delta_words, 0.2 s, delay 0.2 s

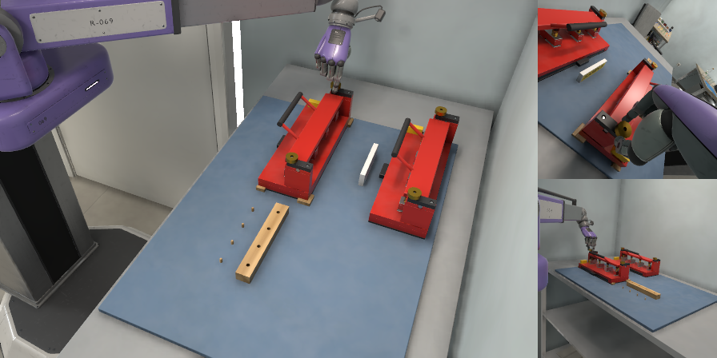R 169 692 1065, -1 100 1, -33 0 -95, 5, tips 15 30 122, 18 68 123, 7 32 70, -7 28 65, -17 31 57. Base. Camera 820, 0 69 72, 100 0 0

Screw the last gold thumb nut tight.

R left 1 near 1 ccw 51 open 9t500492500i499506500m500500505r499500503l501500501 B500500500
